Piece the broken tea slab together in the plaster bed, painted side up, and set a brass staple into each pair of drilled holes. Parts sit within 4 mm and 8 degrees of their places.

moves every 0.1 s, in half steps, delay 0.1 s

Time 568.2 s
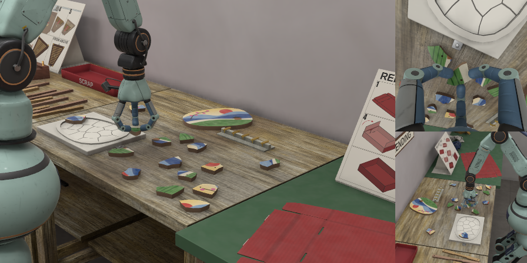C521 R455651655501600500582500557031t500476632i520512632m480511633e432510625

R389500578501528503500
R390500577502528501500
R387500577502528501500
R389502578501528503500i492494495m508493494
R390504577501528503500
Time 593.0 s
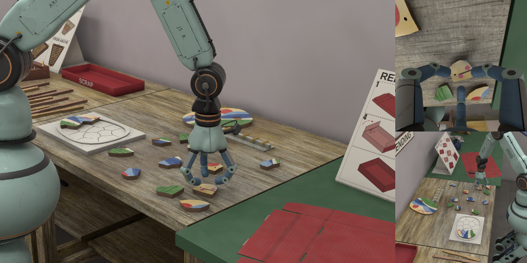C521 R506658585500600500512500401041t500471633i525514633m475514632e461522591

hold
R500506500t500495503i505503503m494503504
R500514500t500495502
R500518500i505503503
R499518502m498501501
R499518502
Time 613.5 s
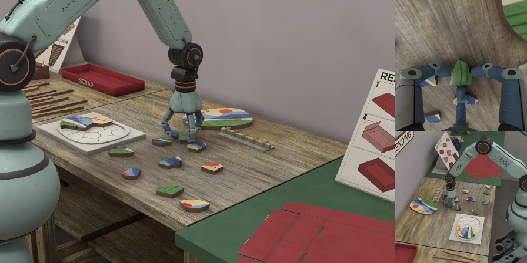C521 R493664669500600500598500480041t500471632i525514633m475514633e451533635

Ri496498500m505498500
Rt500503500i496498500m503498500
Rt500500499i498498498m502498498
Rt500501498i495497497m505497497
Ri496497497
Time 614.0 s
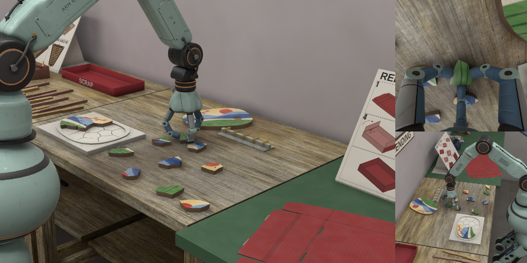C521 R493664669500600500598500480033t500476633i521512633m479512633e451533635

Rt500504498i495497498
R500498500
R500486500t500505498i494497498m505497498
R497470501t500505498i493496497m506496497
R486448502502496501500t500505498i493495496m507496497
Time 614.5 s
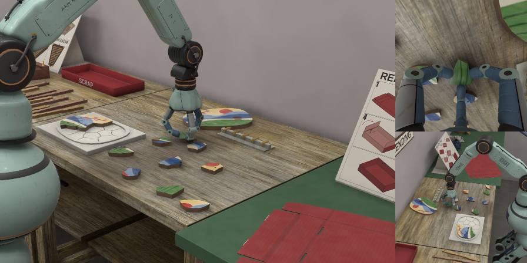C521 R493662669500600500598500480032t500476632i521512633m480512632e451532635

R469434504500490500500t500506497i492494495m508495496
R428452509500484500500
R391480512499480502500t500507496i491494494m509495494
R377494514499478502500
R374500515500478500500
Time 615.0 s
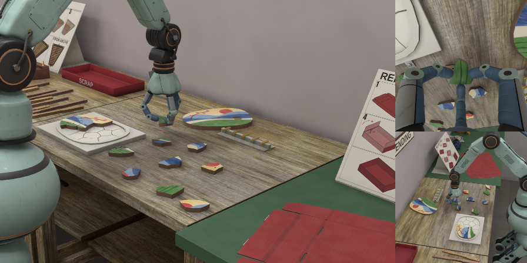C521 R474651671500600500600500493032t500476632i521512633m480511633e440520632

R372500514500478500500
R373500512499478502500i492494495m508495496
R373500512499478502500i491493494m509495495
R372500514501478503500
R372500514501480503500
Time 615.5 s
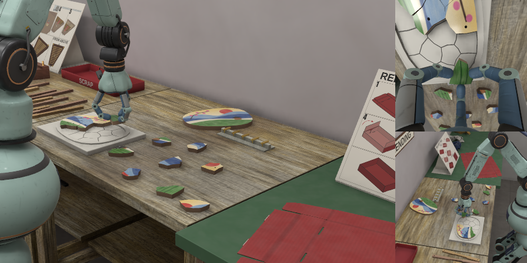C521 R439651675500600500599500514032t500476632i521512633m480511633e424513635

R377502514499480502500
R393510513499482502500
R411520509501484503500
R441524506
R467522503500496500500
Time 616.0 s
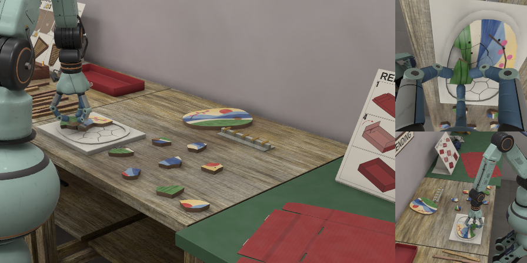C521 R410654678500600500595500530032t500476632i521512633m480511633e410512641

R486514502500498500500
R495504502
hold
hold
hold
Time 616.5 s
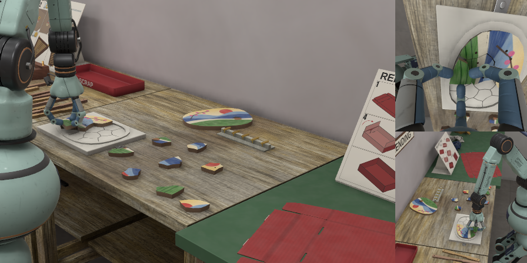C521 R407656679500600500595500531032t500476632i521512633m480511633e408514644

hold
R499502497500496496500i492492494
R499504497498496495500
R498508499
R501508503501500498500
R504508502
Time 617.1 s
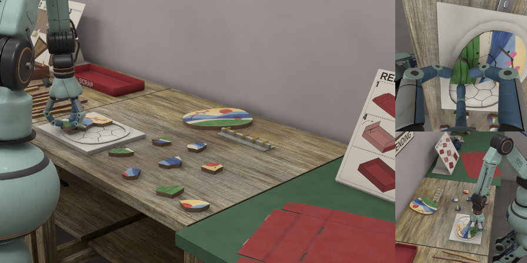C521 R407657678502600499594498533032t500475633i521511633m480511633e407515645

R503506499502500496500
R500506500504500493500
R498504499507500490500
R498504499508500488500
R497504501m508494495
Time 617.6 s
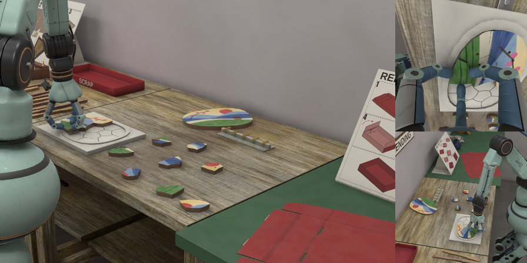C521 R408659678508600502594492533032t500475633i521511633m480511633e406515646

R497502501502500496500
hold
hold
hold
Rt500504498i496496497m504497498
Rt500501500i499500500m501500500
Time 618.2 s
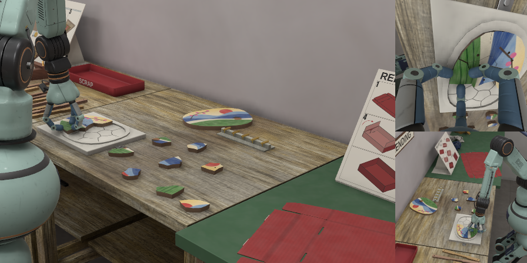C521 R408659678511599504594488533032t500475633i521511633m480511633e405516646

Rt500498500i502501500m498501500
Rt500495500i504502500m496502500
Ri504502500
Rt500498500i503502500m496502500
hold
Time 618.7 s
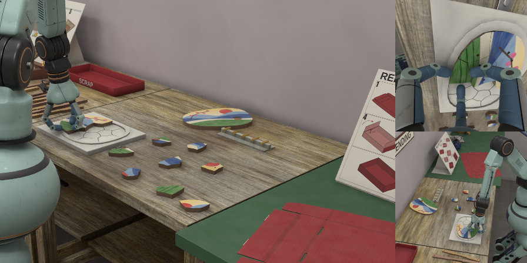C521 R408659678511599504594488533039t500471633i524513633m477513633e405516646

Ri500501500
R503492499
R505478498
R524470492
R556468486499500502500
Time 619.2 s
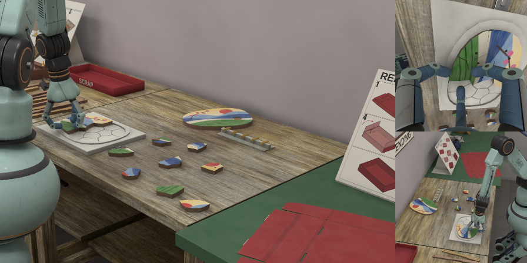C521 R408657678511599505594488533042t500471633i525514633m475514633e405514644

R590476476498502504500
R615490468497504505500
R627498466
R629500466498502504500
R632500466498502504500
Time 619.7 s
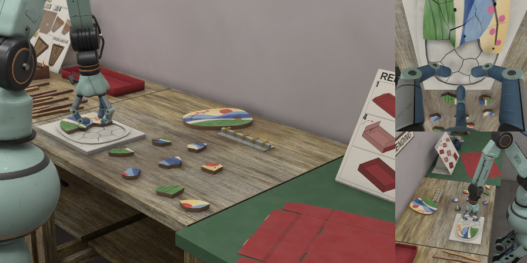C521 R433652672508600504595491531042t500471633i525514633m475514633e418511635

R630500465498502504500
R630500465496502503500
R628500464496502503500
R630502465496502503500
R629502466498502504500
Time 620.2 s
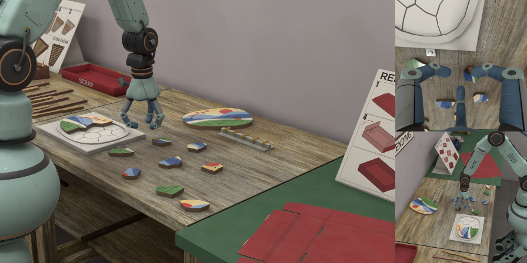C521 R468652662503600502596497528042t500471633i525514633m475514633e436515628

R619508468498502504500
R602520471497502501500
R573530479497502501500
R546530489
R522522496
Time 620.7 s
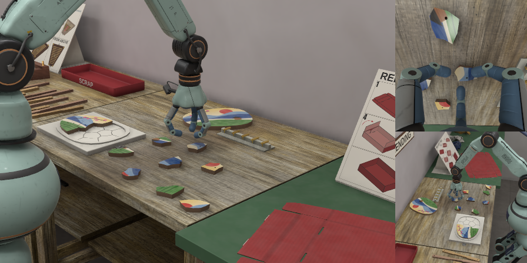C521 R496655654499600501596500527042t500471633i525514633m475514633e451525625

hold
R500502500
hold
hold
hold
R498506499t500496501i504502501m496503501
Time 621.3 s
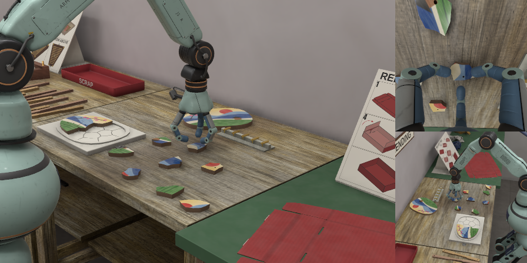C521 R500659653499600500596500526042t500471633i525514633m475514633e454528626

R497512501
R497516501t500496501
R500518500
R500516500
R500514500
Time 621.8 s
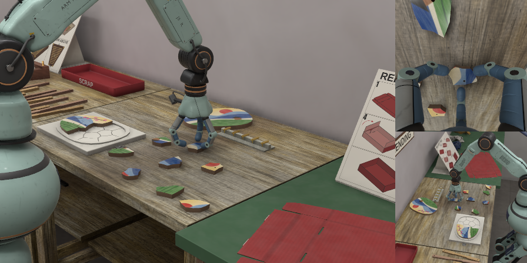C521 R500662653499600500596501526050t500467634i529516634m471517634e455530627

R500508500
hold
hold
Rt500506499i496498499m505497499
hold
Ri496498499
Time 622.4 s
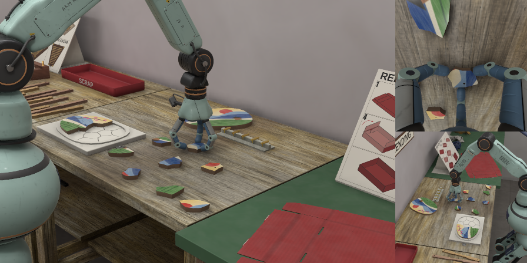C521 R500664653500600500596500526049t500468634i528516634m472516634e456531627

Rt500497500i499499499m501499499
Rt500499500i496497498m504497498
Rt500501499i495497497m506497497
Ri494497498
Rt500503498
R500498500
